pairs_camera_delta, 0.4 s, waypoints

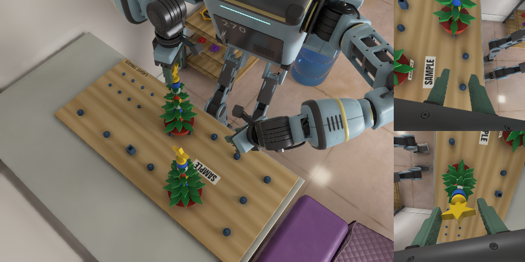R -67 -172 892, 1 50 87, -35 81 -46, 58. L 111 13 921, -37 4 93, 77 -55 33, 32. Base. Camera 1007, -1 -50 -86

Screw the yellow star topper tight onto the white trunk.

R: position x=+0 y=+0 z=+0 rotation rx=-0.4 ry=-26.2 rz=-45.3 | L: position x=-1 y=-1 z=-1 | base forward=-1 left=+0 turn_left=+0.0
